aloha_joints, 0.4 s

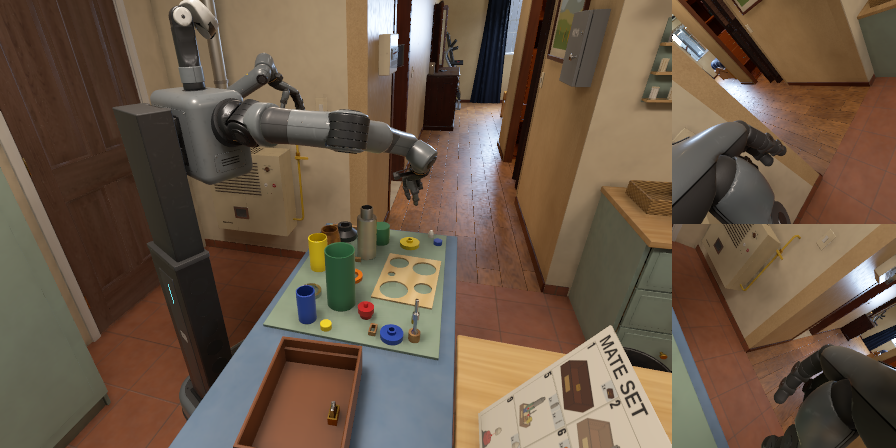R joints 33 90 -50 96 118 -36 -59, 568 -427 142, 19 -8 -98, 60 80 5, 20, tips 17 22 123, 26 71 125, 6 44 75, -13 40 66. L joints 43 60 -21 124 54 -97 51, 569 213 376, 0 0 -100, -100 0 0, 96, tips 17 13 122, 29 -106 123, 6 -107 125, -18 -107 121. Torso joints 798. Base. Camera -455 -1075 663, 62 63 -46, 70 -71 -4
[0.744, 1.040, -0.373, 2.168, 0.934, -1.692, 0.896, 1.00, 0.017, 0.013, 0.122, 0.029, -0.106, 0.123, 0.006, -0.107, 0.125, -0.018, -0.107, 0.121, 0.576, 1.565, -0.869, 1.671, 2.060, -0.632, -1.035, 0.20, 0.017, 0.022, 0.123, 0.026, 0.071, 0.125, 0.006, 0.044, 0.075, -0.013, 0.040, 0.066, 0.798, 0.000, 0.000, 0.000]

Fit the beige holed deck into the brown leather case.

[0.741, 1.042, -0.370, 2.169, 0.935, -1.690, 0.895, 1.00, 0.017, 0.013, 0.122, 0.029, -0.106, 0.123, 0.006, -0.107, 0.125, -0.018, -0.107, 0.121, 0.576, 1.566, -0.870, 1.674, 2.056, -0.630, -1.030, 0.21, 0.017, 0.021, 0.123, 0.026, 0.071, 0.125, 0.006, 0.044, 0.075, -0.013, 0.040, 0.066, 0.798, -0.006, 0.001, -0.224]
